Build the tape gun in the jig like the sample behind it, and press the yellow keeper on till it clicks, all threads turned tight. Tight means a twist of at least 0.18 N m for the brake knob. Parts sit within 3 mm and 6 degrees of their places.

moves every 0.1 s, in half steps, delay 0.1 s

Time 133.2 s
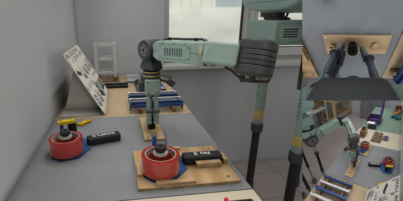C518 R501587479500600500487500599044e567524417

hold
R500500500500500500472
Re501490503
hold
hold
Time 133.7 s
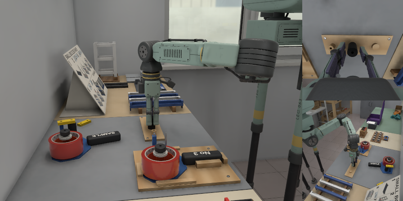C518 R501587479500600500487500599034e567523418

hold
hold
hold
hold
hold
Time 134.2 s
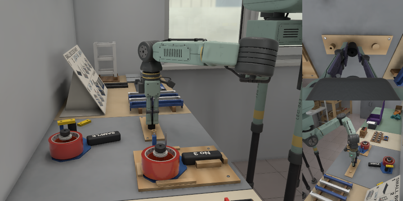C518 R501587479500600500487500599025e567523418

hold
hold
hold
R500478500
R501454498
R502432492
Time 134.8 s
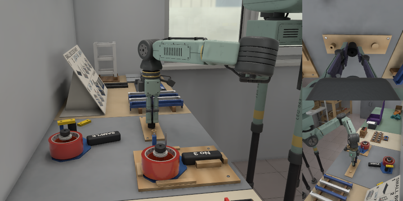C518 R501581479500600500487500599025e568521418

R504430481
R510440449e541478493
R516458417e562490484
R522470395e574504479
R523476389498502499500e574512479
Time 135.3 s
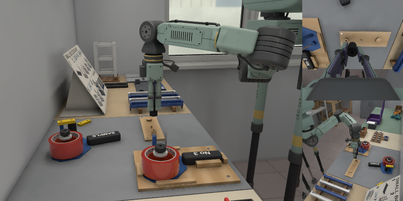C518 R504568461500600501487499599025e579518415

R522480386e569512484
R522480386e564510488
R523480389e558510491
R523482394e549506495
R517494416498502499500e534506496
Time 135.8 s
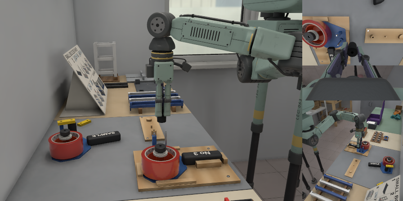C518 R510563433500600500488500599025e595521412

R512506442
R504514472
R500516491
R500510500
hold
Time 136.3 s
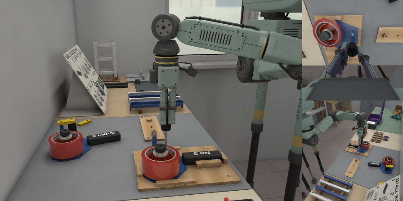C518 R511566428500600500488500599025e598523411

hold
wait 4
R500502500
R499504502
R499506502
R499508502
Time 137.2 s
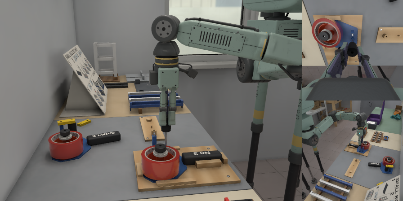C518 R511567428500600500488500599025e598523411

R500510500
R500510500
R500510500
R500512500
R500512500
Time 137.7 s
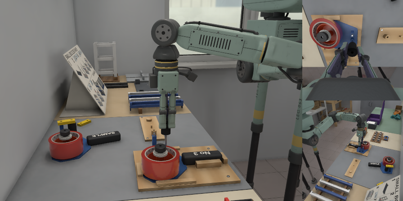C518 R511569428500600500488500599025e598525411

R500512500
R500510500
R500510500
R500510500
R500512500
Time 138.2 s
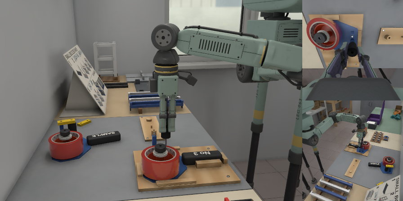C518 R511572428500600500488500599025e598527411

R500512500
R500510500e504500500
R500510500e504498500
R500510500
R500512500
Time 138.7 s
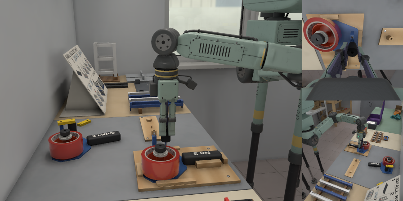C518 R511575428500600500488500599025e598527410

R500512500
R500510500
R500510500
R500510500
R500512500
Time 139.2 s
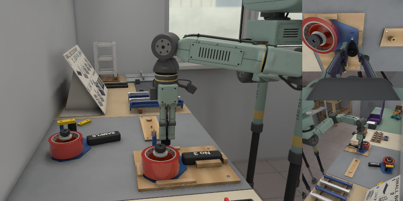C518 R511578428500600500488500599025e599529410

R500512500
R500512500
R500510500
R500510500
R500508500
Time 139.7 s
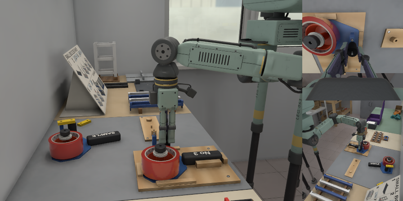C518 R511581428500600500488500599025e599531410

hold
hold
hold
hold
hold
